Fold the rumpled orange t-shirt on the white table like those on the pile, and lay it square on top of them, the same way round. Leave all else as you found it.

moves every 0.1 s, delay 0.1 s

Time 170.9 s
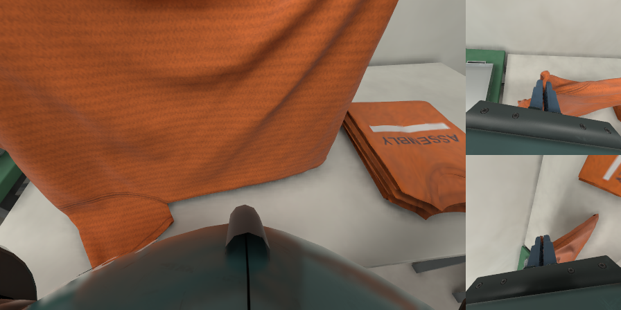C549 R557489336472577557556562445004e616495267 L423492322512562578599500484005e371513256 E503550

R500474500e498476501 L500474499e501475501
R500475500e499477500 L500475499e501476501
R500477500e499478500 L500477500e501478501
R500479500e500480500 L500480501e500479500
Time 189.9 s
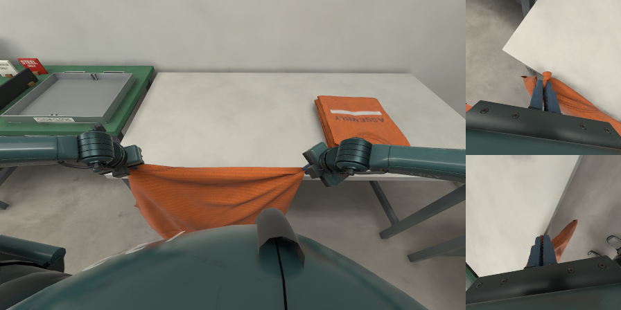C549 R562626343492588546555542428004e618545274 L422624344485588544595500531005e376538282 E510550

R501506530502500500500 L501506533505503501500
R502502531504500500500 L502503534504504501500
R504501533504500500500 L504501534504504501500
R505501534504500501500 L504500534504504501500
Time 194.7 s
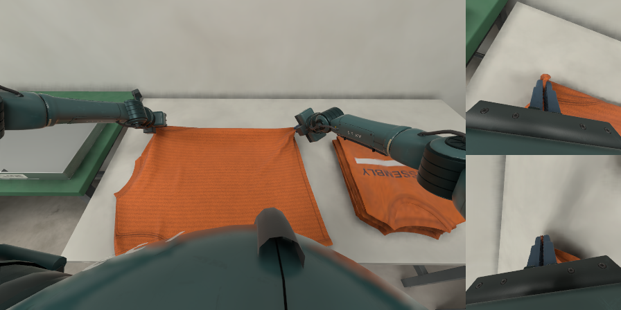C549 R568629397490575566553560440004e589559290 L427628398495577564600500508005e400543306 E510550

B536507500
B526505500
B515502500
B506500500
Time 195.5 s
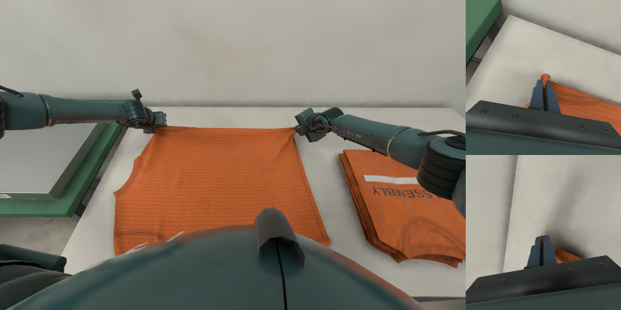C549 R568629397490575566553560440004e589559293 L427628398495577564600500508005e400543309 E510550

hold
hold
R499495498 L500495498
R499491496499500500500 L499488495501500500500
R499486493497500500500 L499481492502500500500
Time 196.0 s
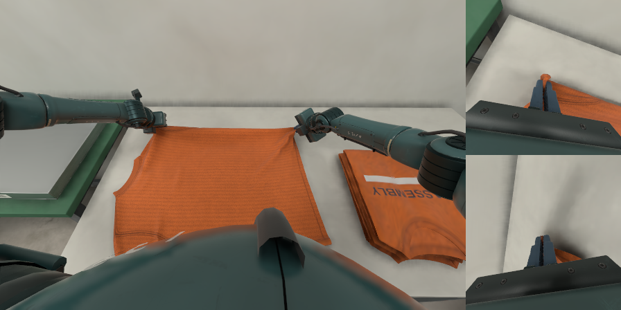C549 R568628396490575566553560440004e590558293 L427628398495577564600500508005e400543309 E510550

R499483491497499500500 L499479489502500500500
R499482490497499499500 L499477488502500500500
R498483489497499499500 L498478487
R498485488496500500500 L498478486502500500500
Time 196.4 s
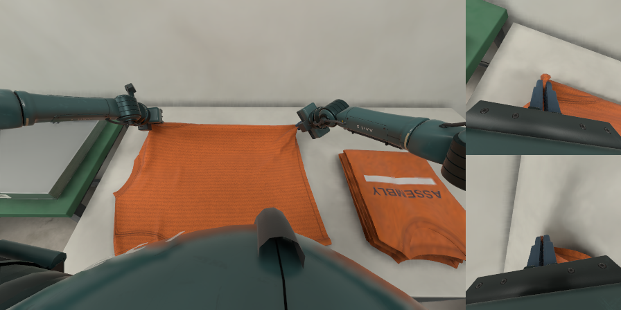C549 R567622393490577563553557438004e595552292 L427619394495575566600500508005e393540304 E510550

R499485488496500500500 L499479485503500501500
R498486488496500499500 L498480484503500501500e486492486
R498487487496500499500 L498481484503500500500
R498487486495500499500 L498481483503500500500
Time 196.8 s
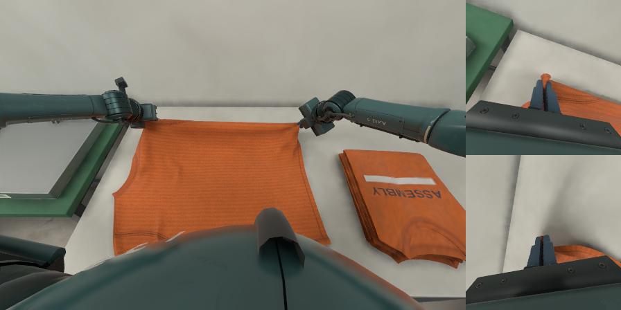C549 R567616388491581558554553435004e600547290 L426610387494573569600500508005e387536298 E510550

R499488486495500500500 L498482483503500500500
R499491489497500500500 L498486486
R500494492498500500500 L499491490501500500500
R500497496 L500496495
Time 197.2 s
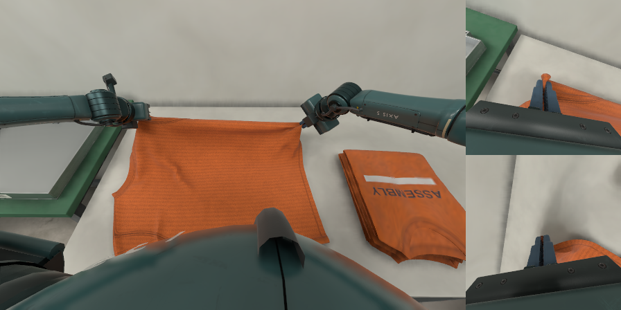C549 R566611382491584553554549432004e603542289 L426603381495570571600500508005e382535291 E510550

L500499499
hold
hold
hold
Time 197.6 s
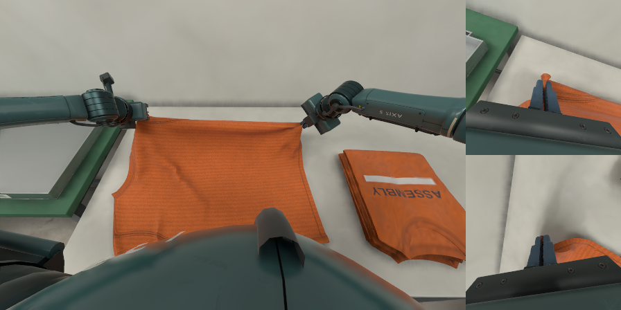C549 R566610381491585553554548431004e604541288 L426602379495570572600500508005e381535290 E510550

hold
hold
hold
hold
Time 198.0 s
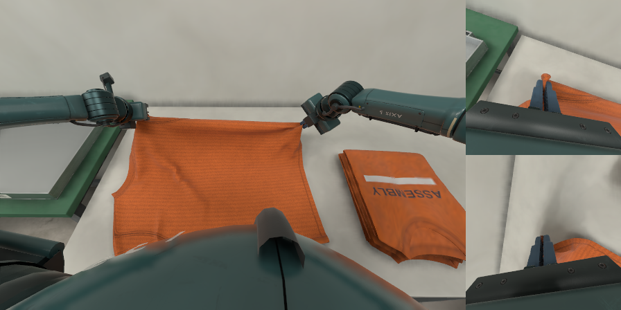C549 R566610381491585553554549431004e604542288 L426602379495570572600500508005e381535290 E510550

hold
hold
hold
hold
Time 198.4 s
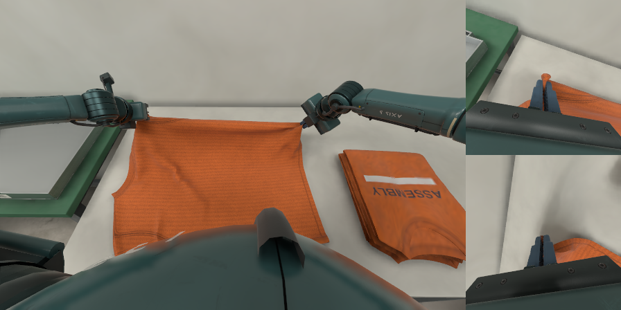C549 R566610381491585553554549431004e604542288 L426602379495570572600500508005e381535290 E510550

hold
hold
hold
hold
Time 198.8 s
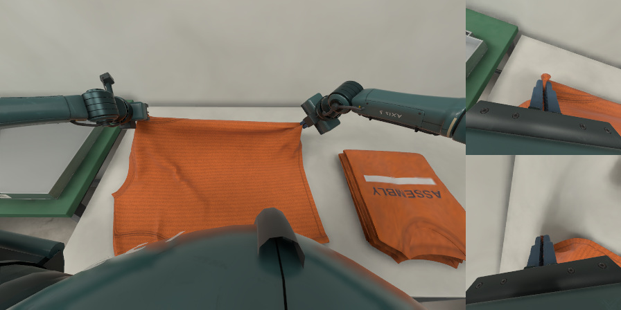C549 R566610381491585553554549431004e604542288 L426602379495570572600500508005e381535290 E510550

hold
hold
hold
hold
hold
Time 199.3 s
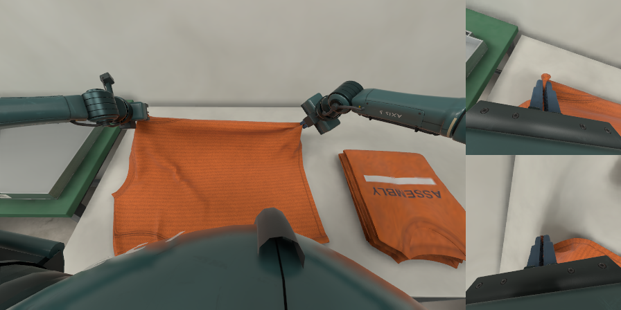C549 R566610381491585553554549431004e604542288 L426602379495570572600500508005e381535290 E510550

hold
hold
R500502504 L500502504
R500504509 L501504509499500500500
R500506513501500500500 L501508514498500500500
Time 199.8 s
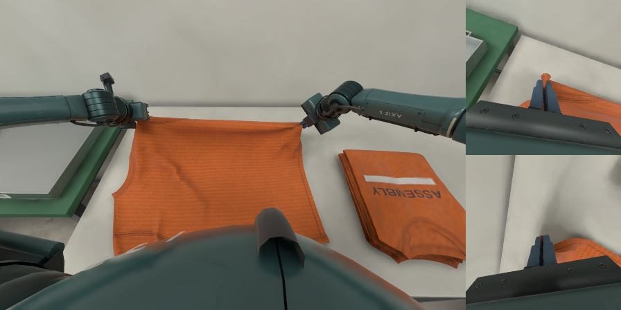C549 R566611382491585553554549431004e603542289 L425602380495570572600500508005e381535290 E510550

R501507514502500499500 L501511517497500500500
R501509511502500499500 L501513516497500500500
R500510508502500500500 L501515514496500500500e512500516
R500510505502500500500 L500518511496500500500e512500515
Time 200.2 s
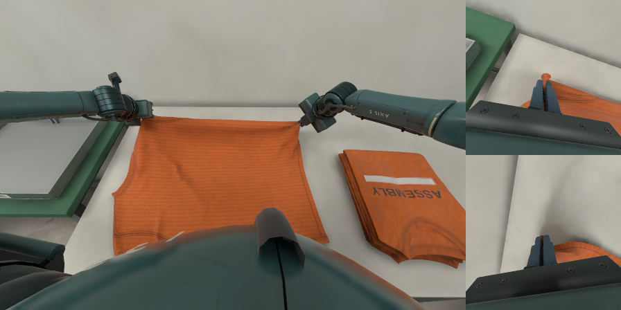C549 R566614387491584554554549432004e599545291 L426607386495572569600500508005e385536296 E510550

R500511502502500500500 L500519508496500500500
R500513499 L500522503495500500500
R500512496 L500522499494500500500
R500509492 L500518493493501499500
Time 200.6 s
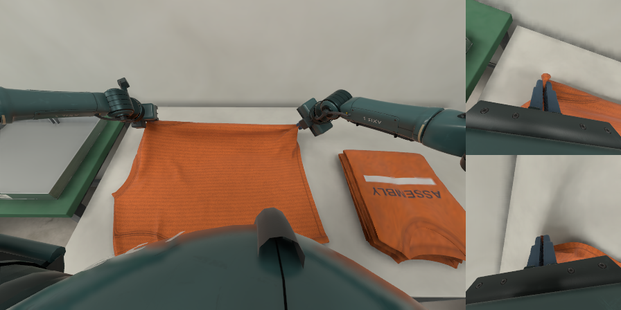C549 R566619388491582556554551434004e597548291 L426615390495577564600500508005e390537301 E510550

R500506488 L500513487493502499500
R500504482 L499509481495502500500
R500503478 L499506478496501500500
R500503476500500501500 L499505477496501500500
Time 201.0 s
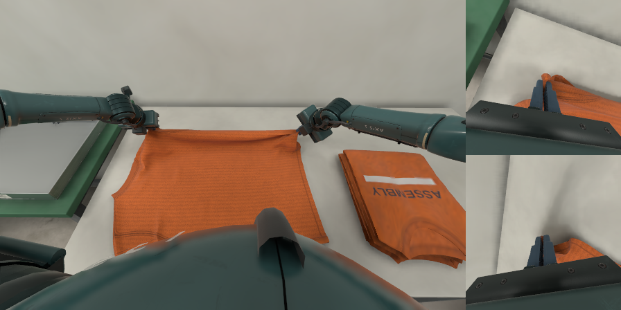C549 R566622383491582556554551434004e601548289 L426621385496582557600500506005e390538301 E510550

R499503477 L499506478496502500500e492496492
R499506479e512497491 L499509480496502500500
R499508482 L500511482497502500500
R500510484 L500515483497502500500
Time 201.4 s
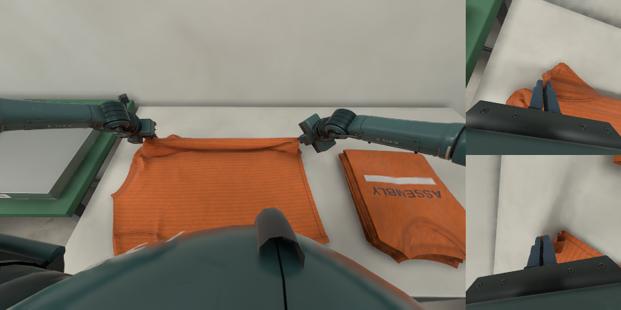C549 R566623374491582556554552434004e607547285 L425624376498585552600501504005e387537298 E510550

R500512484 L500517484497502500500
R500513485 L500517486497502500500e497508496
R500514486 L500517487497502500500e497513495
R500512490 L500514491e498511496
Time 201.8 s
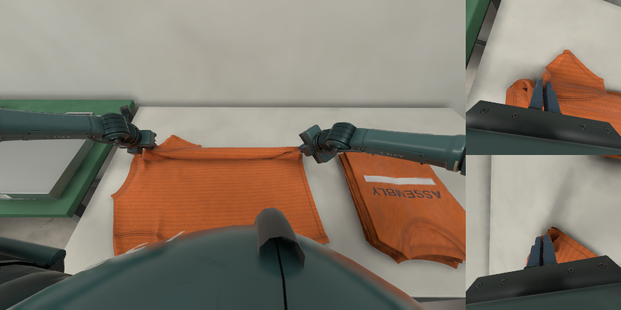C549 R565628367491582556554552434004e610549282 L425630369499587549600501501005e386539296 E510550

R500509493 L499510494499501500500e499504498
L500506497e500501500
hold
hold
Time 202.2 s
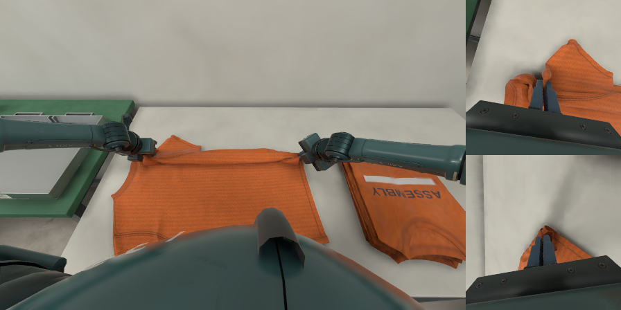C549 R565633364491582556554552433004e611552280 L425635366500588547600501499005e385542295 E510550

R500500500
hold
hold
L500500500500500500528
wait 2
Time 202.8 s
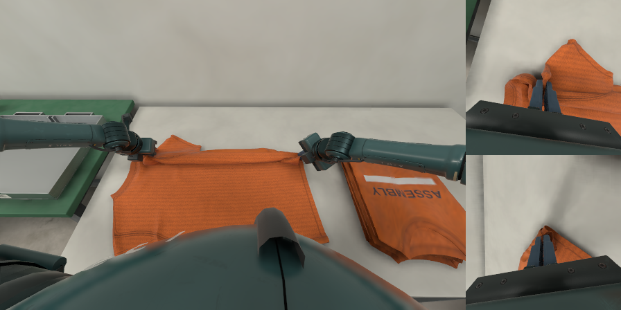C549 R566632364491582556554552433004e611551280 L425635366500588547600501499006e385542295 E510550

hold
hold
hold
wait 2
L500493499500500500503
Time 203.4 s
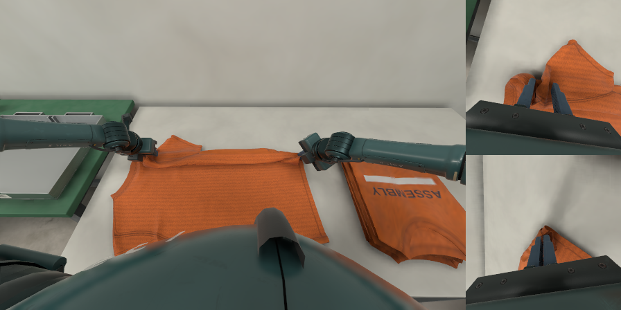C549 R565632364491582556554552433004e611552280 L425635366500588547600501499033e385542295 E510550

L500486498500500500510
L500478497
L501475499500500500506
L506481509502500500500
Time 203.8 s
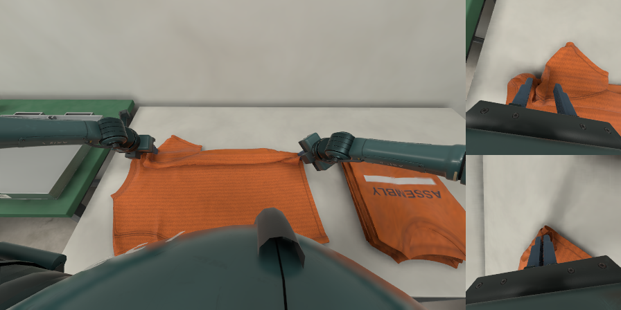C549 R565632364491582556554552434004e611552280 L425630365500588547600501499043e383540293 E510550

L511492520503500499500
L515499525503500499500e516500521
L516500527502500500504
L516499527502500500500
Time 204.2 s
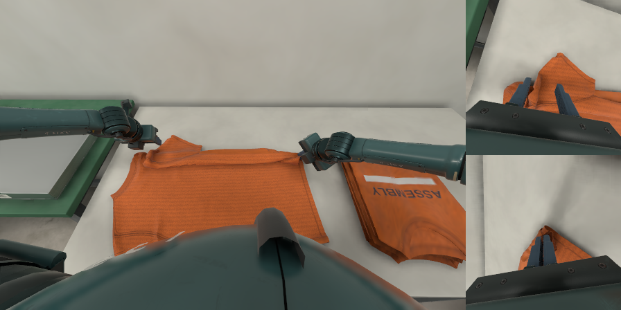C549 R565632364491582556554552433004e611551280 L429625372501587550600500499049e386539296 E510550

L515500526
L514500526502500500500
L514500525
L511499520
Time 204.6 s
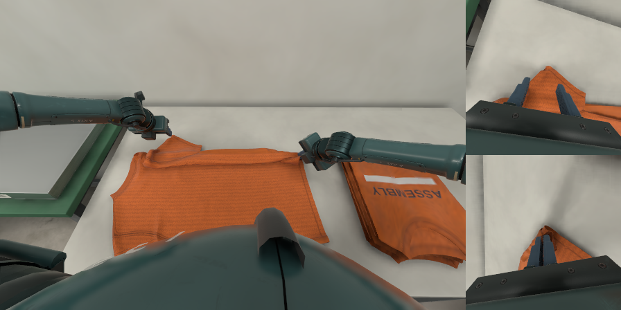C549 R566632364491582556554552433004e611551280 L436625383501585552600500499053e394540305 E510550

L508499514501500500503
L504500507
hold
hold
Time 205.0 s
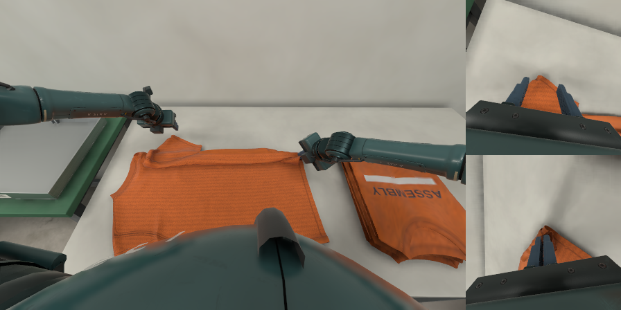C549 R565632364491582556554552433004e611551280 L440624390501585553600500499056e399541309 E510550

hold
hold
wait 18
L501507500500500500497
L502516501501500500495
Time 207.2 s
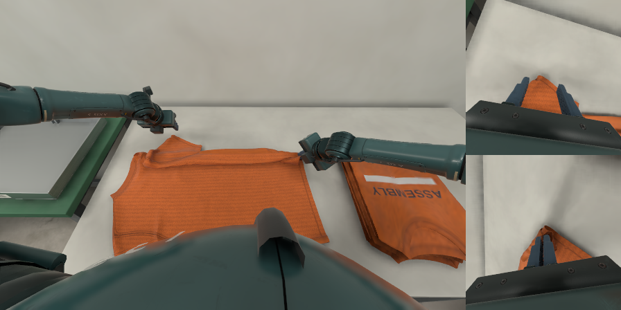C549 R565632364491582556554552433004e611551280 L440624390501585553600500499056e399541309 E510550

L503526503502500500500e511511507
L503530503502500500500
L503526503
L502518502501499500500
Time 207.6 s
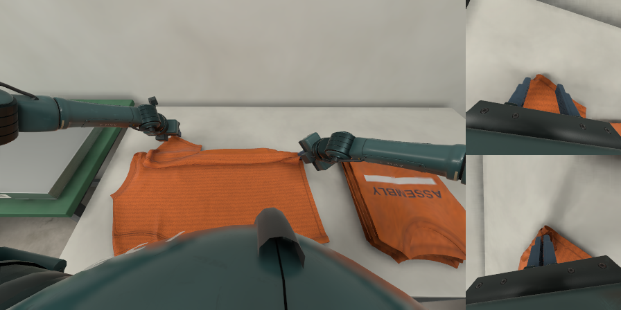C549 R565632364491582556554552433004e611551280 L441635390501584555600500499051e403546311 E510550

L502511501
L500507500
L499505500
L500505500
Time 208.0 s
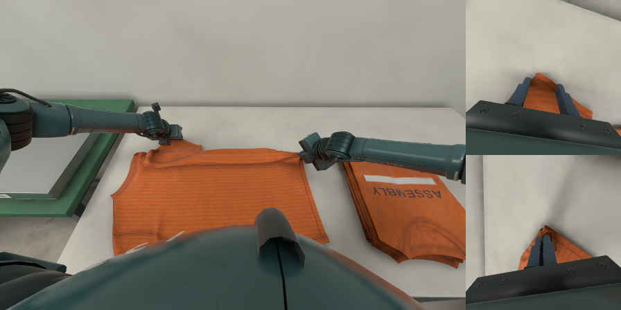C549 R565632364491582556554552433004e611551280 L441640391500583556600500500051e405549312 E510550

L501506500
L500506500
L500504500500500500497
L500502499500500500496
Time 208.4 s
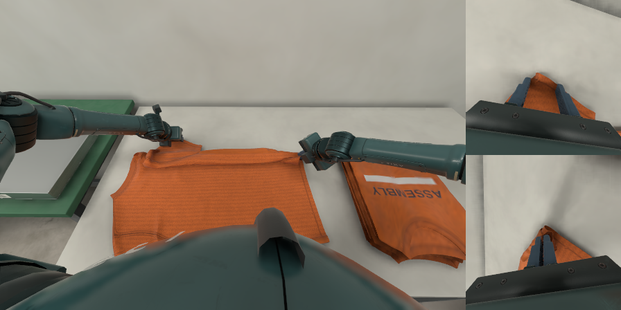C549 R565632364491582556554552434004e611551281 L441642391500583556600500500050e406551312 E510550

hold
hold
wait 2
L499502500500500499490
L499502500500500499490
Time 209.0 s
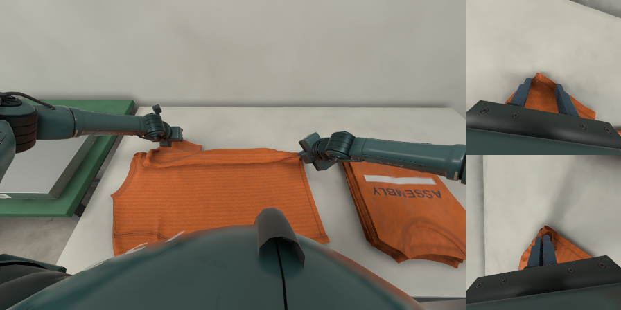C549 R565632364491582556554552433004e611551281 L441642391500583556600500500047e406551312 E510550

L500502499499500500490
L500502499
hold
hold
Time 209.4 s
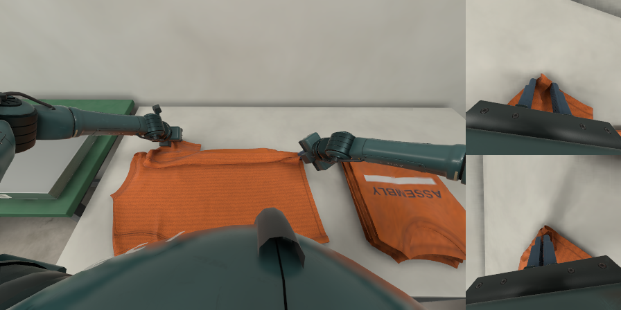C549 R565632364491582556554552434004e611551281 L441642391500583556600500499029e406551312 E510550

L499502500500500500490
L500502500500500500490
L500502500500500500490
hold
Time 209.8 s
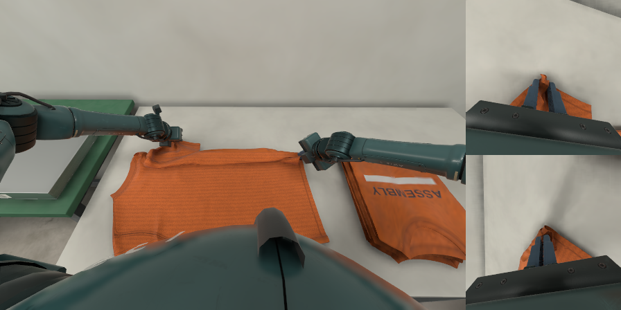C549 R565632364491582556554552434004e611551281 L441642391500583556600500499019e406551312 E510550

hold
hold
L499502499500500500495
L499502499500500500495
